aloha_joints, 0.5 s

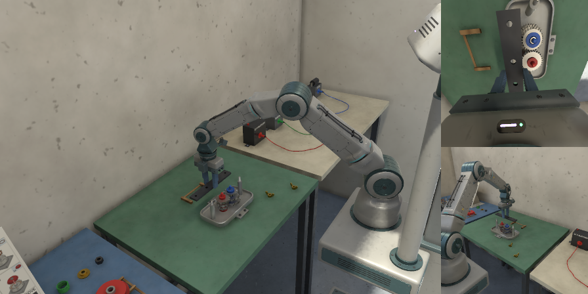R joints -24 43 -9 80 8 58 -76, 631 189 125, 0 0 -100, -100 2 0, 35. Torso joints 559. Base. Camera -165 1069 970, 55 -67 -50, -79 -60 -7
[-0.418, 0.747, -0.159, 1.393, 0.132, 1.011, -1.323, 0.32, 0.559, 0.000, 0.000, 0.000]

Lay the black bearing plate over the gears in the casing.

[-0.430, 0.651, -0.186, 1.583, 0.146, 0.921, -1.361, 0.00, 0.559, 0.000, 0.000, 0.000]
